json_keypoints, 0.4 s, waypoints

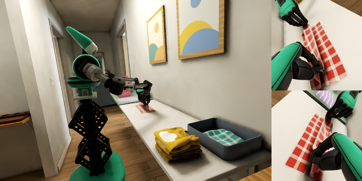R 486 -136 78, 1 -1 -100, 13 99 -1, 0, tips 16 42 124, 22 49 124, 8 52 126, -13 47 122, -27 49 109. L 512 108 77, 0 0 -100, 5 100 0, 0, tips 11 -45 123, 21 -45 124, 9 -57 128, -13 -47 122, -28 -49 109. Base. Camera 70 -1270 408, 28 95 -16, 95 -30 -9
{"right": {"points": [485.0, -134.7, 198.4, 484.9, -145.7, 78.5, 487.5, -125.9, 78.3], "thumb": [16.2, 42.4, 124.4], "index": [22.1, 48.8, 124.4], "middle": [7.9, 52.5, 126.4], "ring": [-13.0, 46.5, 122.0], "little": [-27.1, 49.0, 109.2]}, "left": {"points": [511.8, 108.7, 197.3, 512.5, 118.3, 77.2, 511.6, 98.3, 77.3], "thumb": [10.6, -44.6, 123.3], "index": [20.8, -44.8, 123.7], "middle": [9.5, -56.5, 128.4], "ring": [-13.0, -47.4, 121.6], "little": [-27.6, -48.9, 109.4]}, "base": [0.0, 0.0, 0.000]}

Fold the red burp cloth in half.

{"right": {"points": [464.5, -131.1, 167.9, 464.1, -142.8, 48.1, 466.0, -122.9, 47.8], "thumb": [21.0, 81.6, 101.3], "index": [18.5, 30.8, 114.6], "middle": [4.9, 38.6, 118.6], "little": [-28.0, 49.6, 109.2]}, "left": {"points": [489.0, 110.5, 166.6, 490.2, 121.0, 46.6, 489.7, 100.5, 46.6], "thumb": [20.8, -79.6, 102.2], "index": [17.9, -26.8, 114.2], "middle": [5.0, -38.5, 119.5], "ring": [-13.0, -47.3, 121.5], "little": [-27.1, -49.2, 109.3]}}
